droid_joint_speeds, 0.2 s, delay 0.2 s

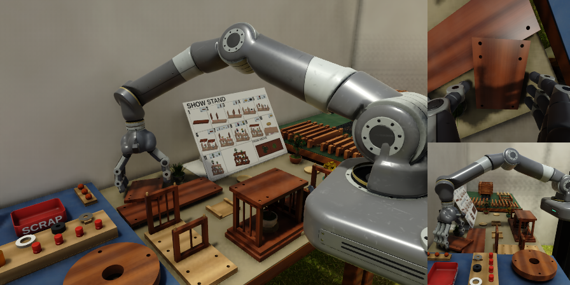R joints 10 66 29 58 -50 81 -52, 752 52 46, -10 2 -99, 71 70 -6, 121, tips 0 -73 176, 30 71 178, 0 71 178, -30 71 178. Torso joints 714. Base. Camera -24 625 524, 60 -72 -35, -78 -63 -3

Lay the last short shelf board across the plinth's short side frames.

[-0.01, 0.04, -0.01, -0.04, 0.00, -0.01, 0.00, 0.20, 0.000, 0.000, 0.000, 0.000, 0.000, 0.000, 0.000, 0.000, 0.000, 0.000, 0.000, 0.000, 0.000, 0.000, 0.000, 0.00]
